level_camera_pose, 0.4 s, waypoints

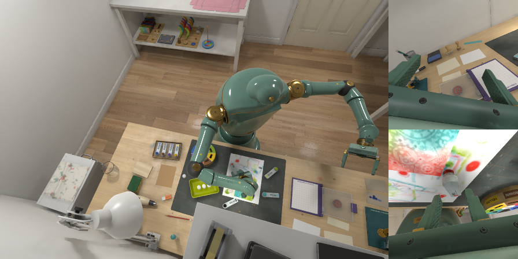R 153 1246 334, -17 80 58, -96 0 -27, 42. L 728 1057 290, -45 20 -87, -72 51 48, 110. Base. Camera 2060, -8 89 46, 100 9 0
R538811333483580558404500473042 L682764322455520413428551548110 B500500500

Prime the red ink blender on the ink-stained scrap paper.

R538818334483580558404500473042 L682764322455519413429551548110 B500500499
